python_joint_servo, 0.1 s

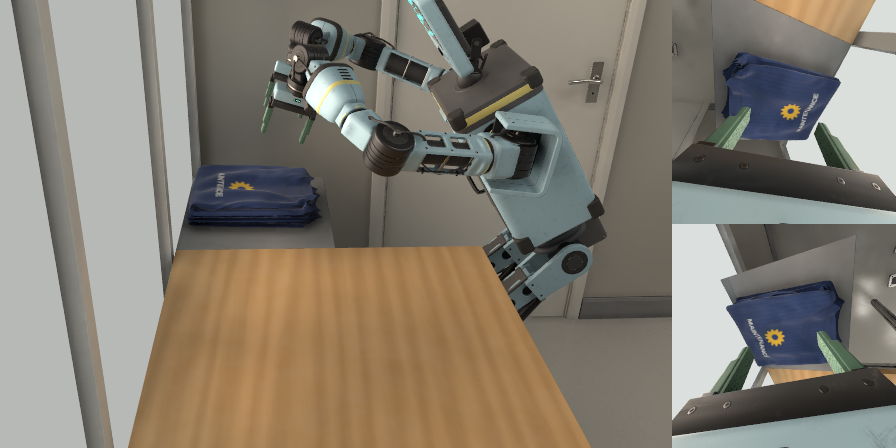R joints 140 25 -84 77 -86 89 -38, 632 -113 251, 30 16 -94, -95 1 -30, 89. L joints 129 21 -64 77 79 -102 147, 630 109 258, 31 -13 -94, 95 9 30, 90. Torso joints 325. Base. Camera 610 1840 874, -6 -89 -45, -100 5 3
right.servo_j([2.439, 0.442, -1.462, 1.345, -1.499, 1.549, -0.658])
right.gripper.move(0.089)
left.servo_j([2.252, 0.370, -1.125, 1.343, 1.374, -1.777, 2.570])
left.gripper.move(0.090)
torso.move(0.325)
base.move(0.000, 0.000, 0.000)

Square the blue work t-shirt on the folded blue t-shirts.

finish()
